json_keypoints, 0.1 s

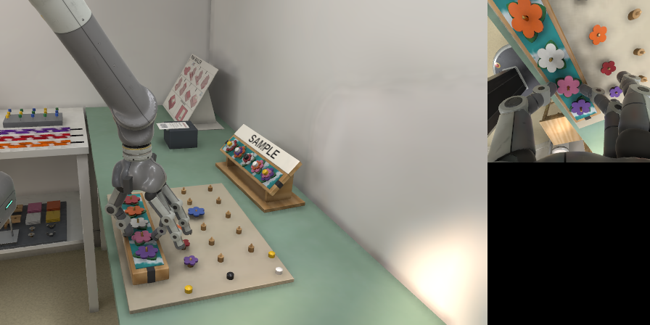R 426 124 68, 3 -1 -100, 96 -28 4, 43, tips 0 -35 176, 30 95 176, 0 31 178, -30 96 176. Base. Camera 512 -727 585, 14 92 -38, 99 -13 7
{"arm": {"points": [422.3, 125.7, 188.0, 396.5, 133.2, 67.0, 456.4, 115.5, 69.2], "thumb": [0.0, -34.8, 175.8], "index": [30.3, 95.2, 176.2], "middle": [0.0, 31.1, 177.9], "ring": [-30.3, 96.1, 175.8]}, "base": [0.0, 0.0, 0.000]}

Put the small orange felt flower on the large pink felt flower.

{"arm": {"points": [422.6, 126.2, 190.9, 399.4, 133.1, 70.0, 454.2, 116.6, 72.1], "thumb": [0.0, -31.5, 175.8], "index": [30.3, 124.2, 157.5], "middle": [0.0, 27.6, 177.4], "ring": [-30.3, 123.9, 157.6]}}
